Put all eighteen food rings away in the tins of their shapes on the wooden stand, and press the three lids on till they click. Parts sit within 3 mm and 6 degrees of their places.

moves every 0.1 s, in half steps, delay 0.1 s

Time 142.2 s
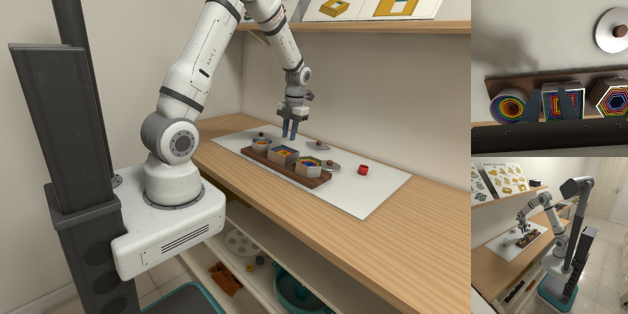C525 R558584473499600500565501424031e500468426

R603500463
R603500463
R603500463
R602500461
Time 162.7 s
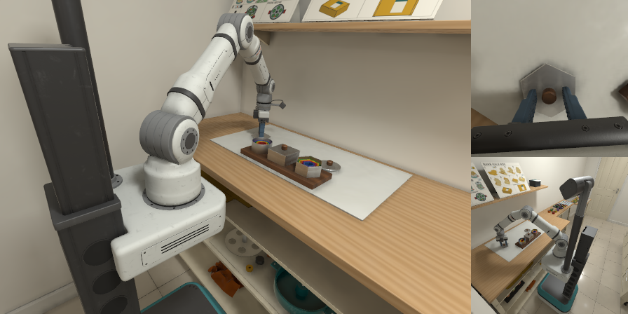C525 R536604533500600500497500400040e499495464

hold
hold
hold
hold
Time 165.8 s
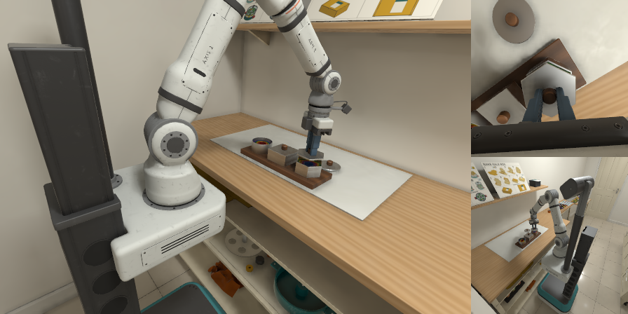C525 R567584440500600500518501402020e503465411

hold
R500498502
R500500502
R500510502
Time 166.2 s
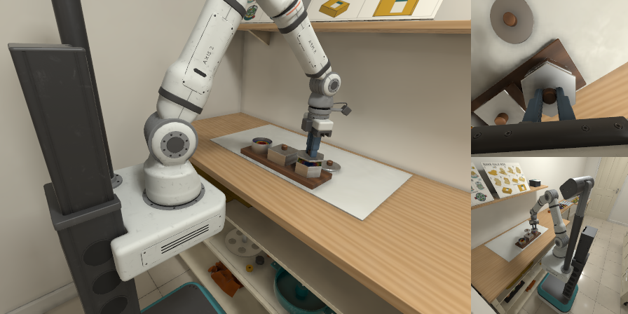C525 R567585440500600500518500402020e503466411

R500518502
R500518502
R500514500
R500510500
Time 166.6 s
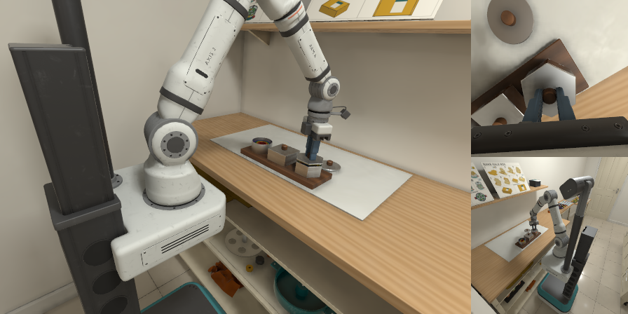C525 R567588440500600500518500402020e505467412

R500508500
R500510500
R500512500
R500518500500500500500
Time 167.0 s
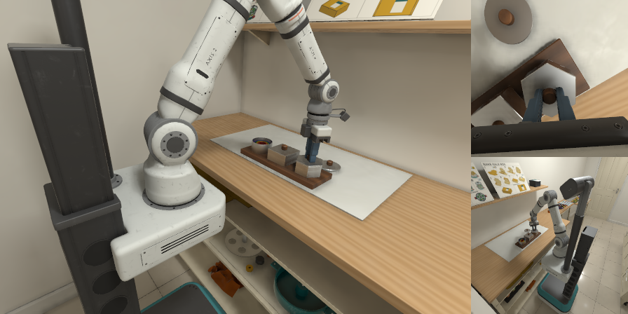C525 R567590440500600500518500402020e506467413

R500526500
R500530500
R500534500
R500536500
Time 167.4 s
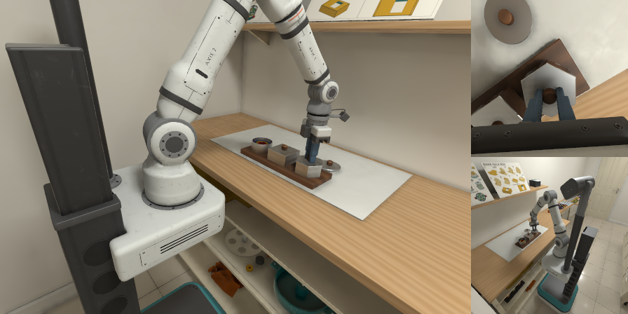C525 R567590440500600500518500402020e506467413

R500538500
R500540500
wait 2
R500528500
R500518500
R500510500
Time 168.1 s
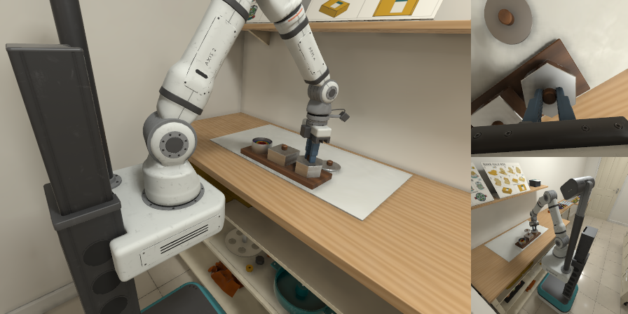C525 R567590440501600500518500402020e506467413

R500502500
R500496502
R500494502
R500492502
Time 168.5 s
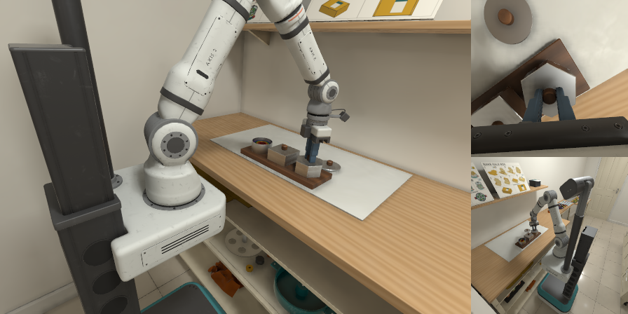C525 R567590440500600500518500402020e506467413

hold
hold
R498494500500500500510
R498494500500500500505
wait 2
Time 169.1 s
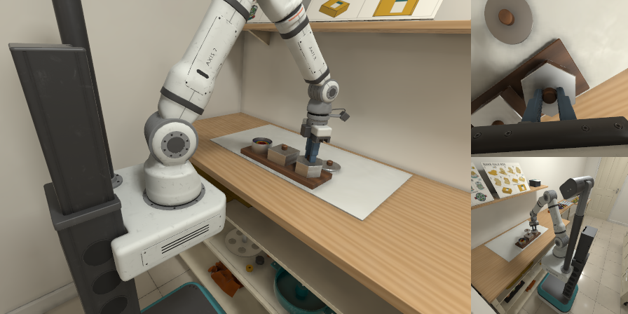C525 R567589440500600500518500402026e506467413

R502490502500500500514
R507474503
R522462516500494502500
R548464537500480502500
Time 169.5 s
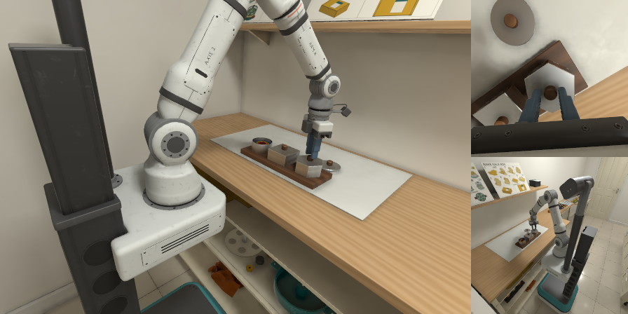C525 R568585441500600500519500402032e504466412

R570480553500468500500
R578494560500464500500
R577510558500464500500
R574532552500464500500
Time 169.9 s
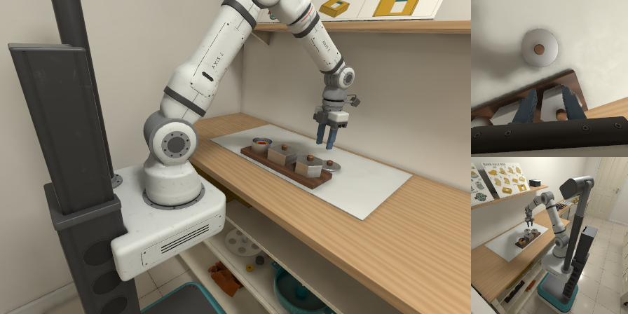C525 R583581452499600500541500409040e511471417

R558552543500466500500
R536564527500470498500
R517560513502478498500
R505544505502488498500
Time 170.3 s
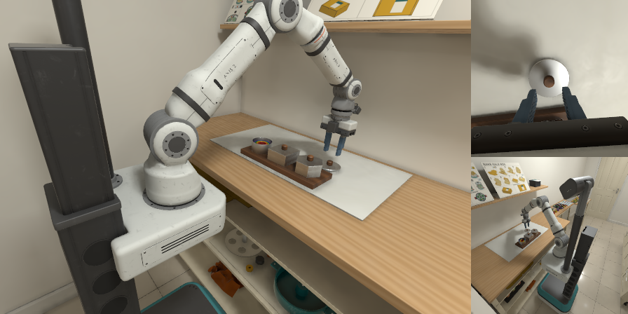C525 R594592460499600499562500421040e524483425

R502524502
R498510500500498500500
hold
hold
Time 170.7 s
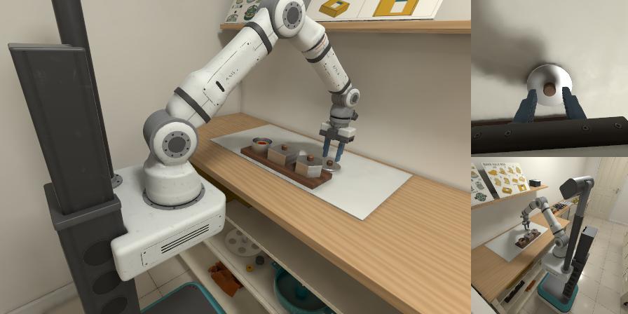C525 R594597461500600500565500424040e527486426

hold
R500508498
R500516498
R500524498
R500526500
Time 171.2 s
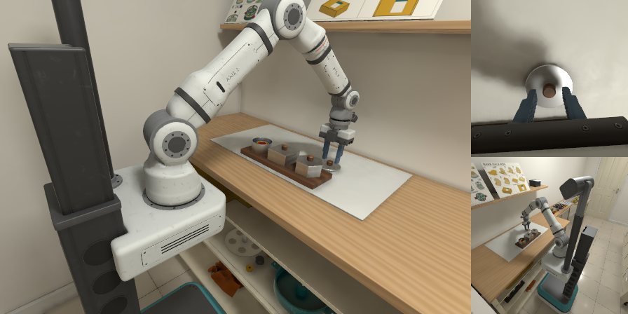C525 R595600461500600500565500424040e527487426

R500520500
R500512500
hold
hold
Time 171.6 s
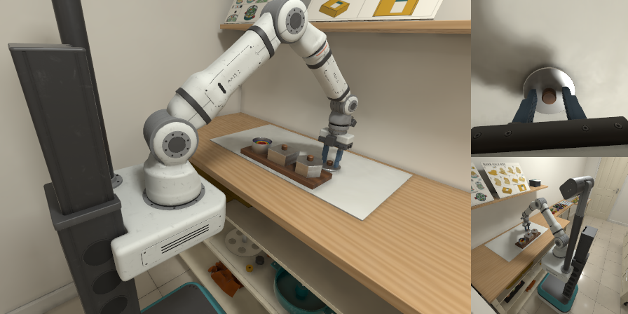C525 R595603461500600500565500424040e529489427

R498498500500500500460
hold
R500500500
hold
hold
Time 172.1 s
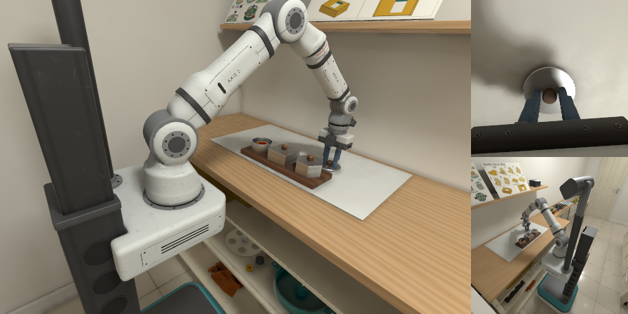C525 R594603461500600500565500424024e529489427

hold
hold
hold
R500478500
R496454501
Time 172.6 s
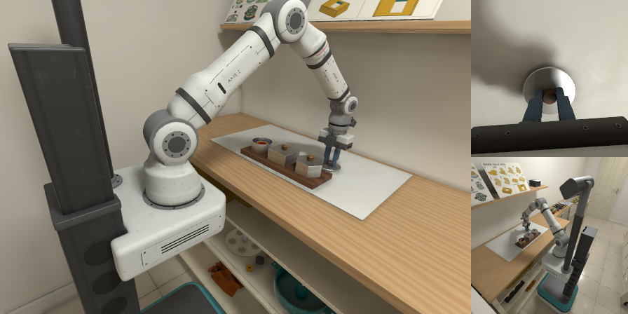C525 R594603461500600500565500424020e529489427

R483430506
R466420511
R443426520
R422442526
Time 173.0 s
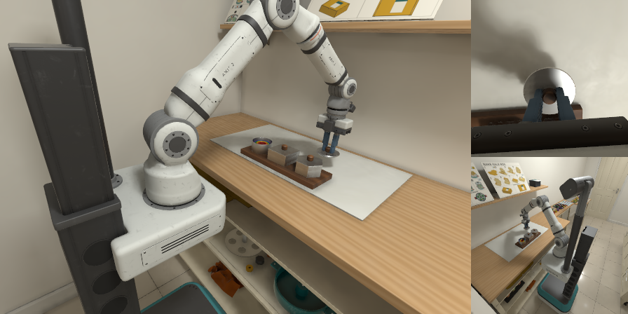C525 R589588462500600500565500424020e522481425

R409462533
R405476534
R403488534
R403494534
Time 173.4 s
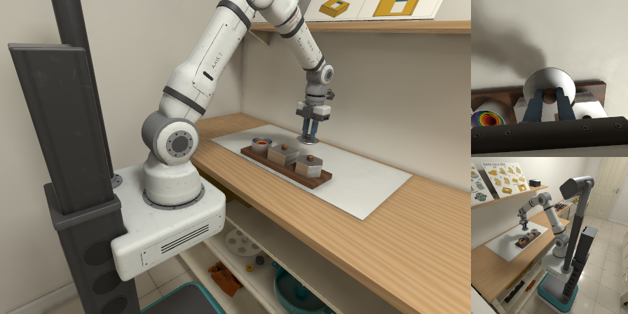C525 R569581469500600500565500424020e508472425

R401498535
R401500535
R403502534
R408504531
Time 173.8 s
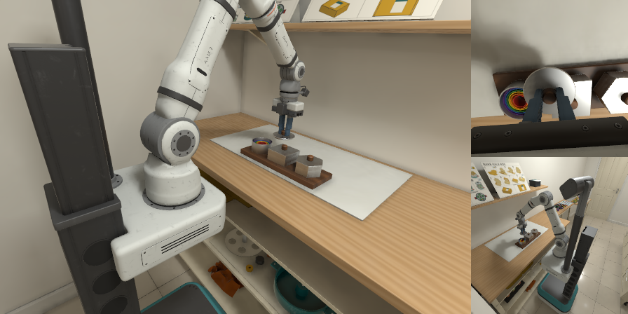C525 R548581477500600500565500424020e496467425

R422506526
R439508521
R464514514
R485518505
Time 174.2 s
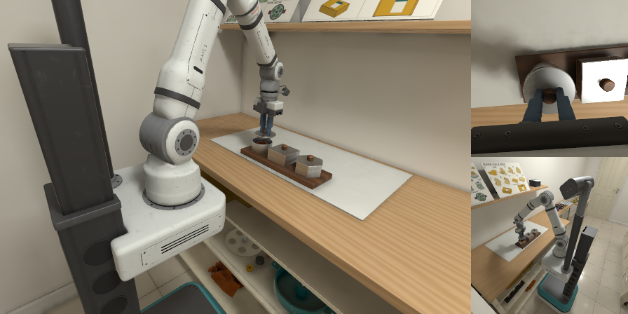C525 R532582482500600500565500424020e488464426

R496512501
hold
hold
R500500500
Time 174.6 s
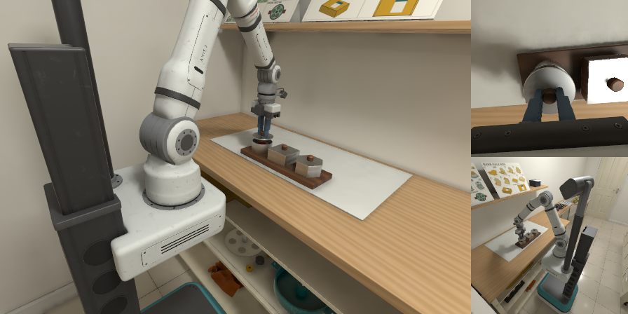C525 R531584483500600500565500424020e488465428

R500502500
R500512502
R500520502
R500520500
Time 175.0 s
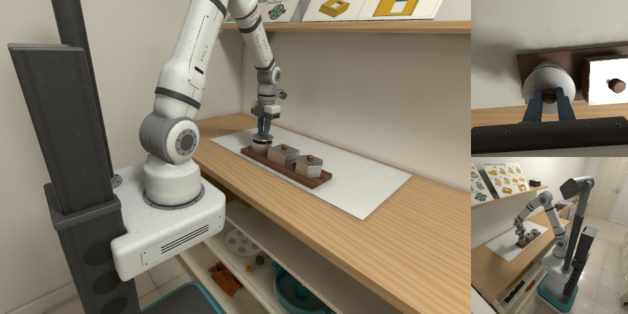C525 R531586483500600500565500424020e489465428

R500514500
R500508500
R500508500
R500510500
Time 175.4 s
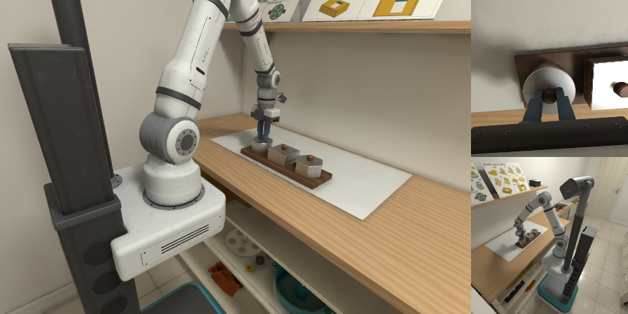C525 R531589483500600500565500424020e490466430

R500514500
R500522500
R500528500
R500532500
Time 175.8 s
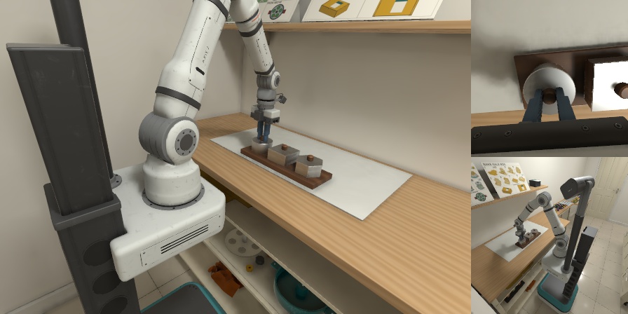C525 R531590483500600500565500424020e491467431

R500536500
R500538500
R500540500
R500542500
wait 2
R500530500
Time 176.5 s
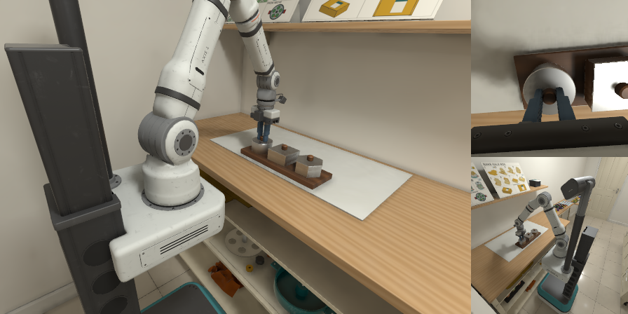C525 R531590483500600501565500424020e491467431

R500518500
R500510500
R500502500
R500496500
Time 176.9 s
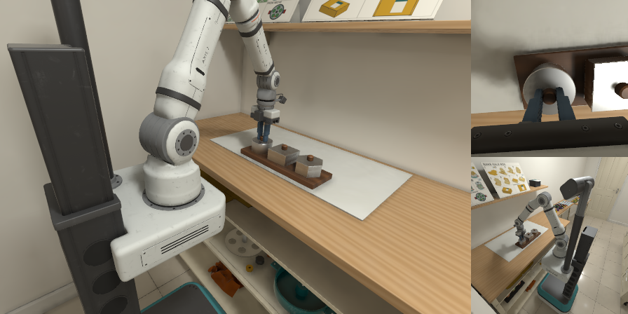C525 R531590483500600500565500424020e491467430

R500494500
hold
R500492500
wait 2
R500494500
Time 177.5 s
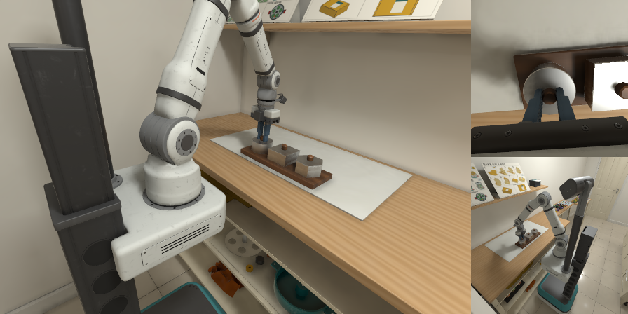C525 R531590483500600500565500424020e490466430

R500496500
R500498500
R500500500500500500510
R500500500500500500505
hold
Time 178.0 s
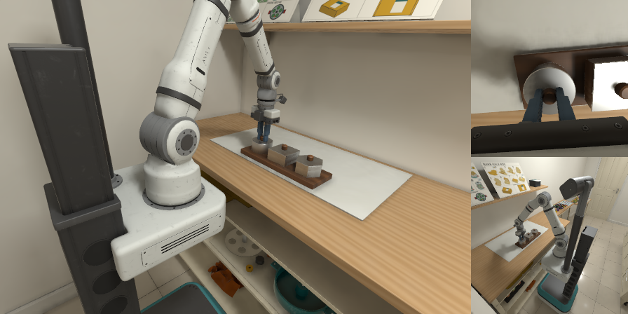C525 R531590483500600500565500424020e491467430

hold
R498490498500500500515
R495470497
R487446488500500500540
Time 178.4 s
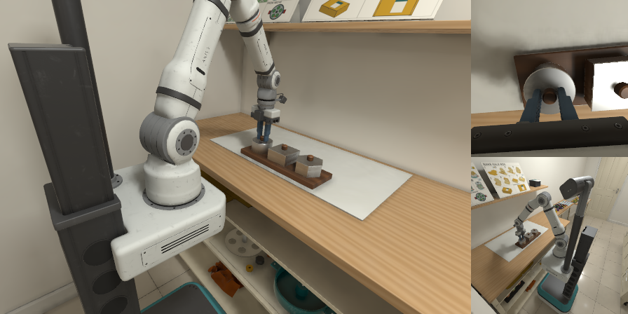C525 R531589483500600500565500424025e490466430

R472428475500500500540
R458428464500500500540
R449448459500500500540
R454470463500500500540
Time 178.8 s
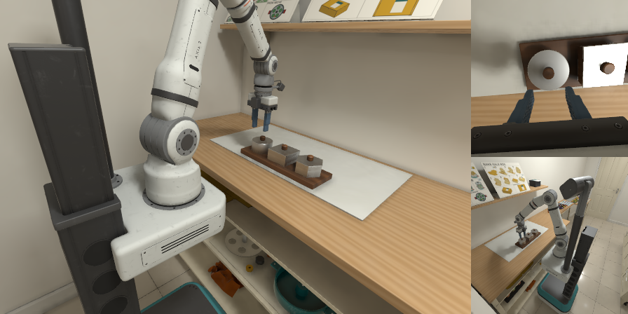C525 R525575478500600500565500424054e481460419

R466486472498500500540
R480494484498500502538
R493500493
R500500498500500500500
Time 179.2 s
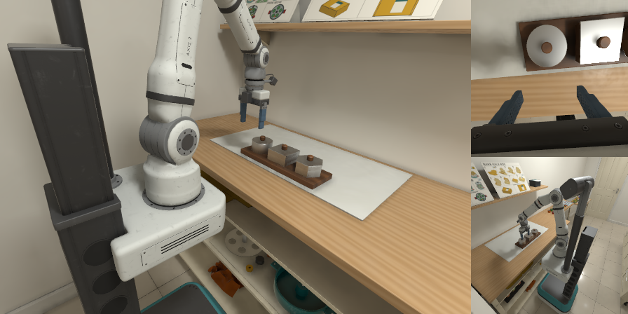C525 R518571472500600500565500424090e475457411

hold
hold
hold
hold
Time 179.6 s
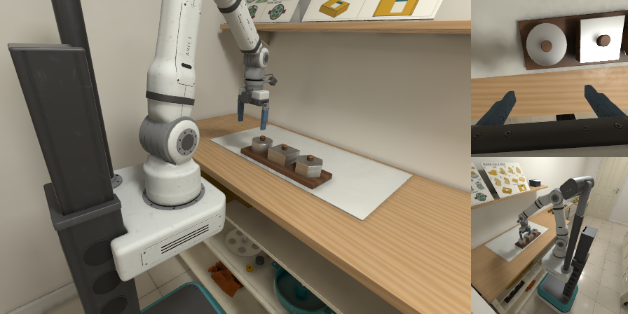C525 R517571472500600500565500424110e474457411

hold
hold
hold
hold
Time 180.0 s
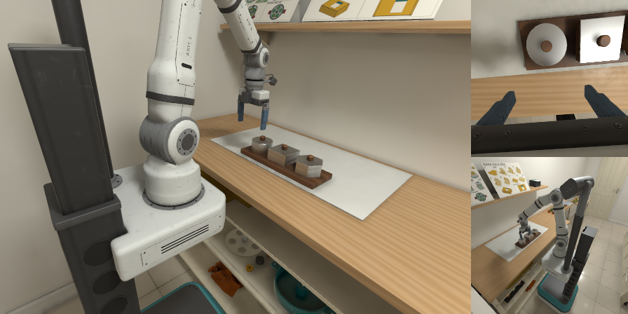C525 R518571472500600500565500424110e474457411

hold
hold
hold
hold
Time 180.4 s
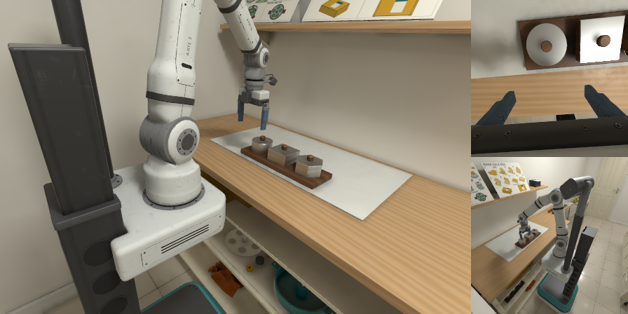C525 R518571472500600500565500424110e474457411

done
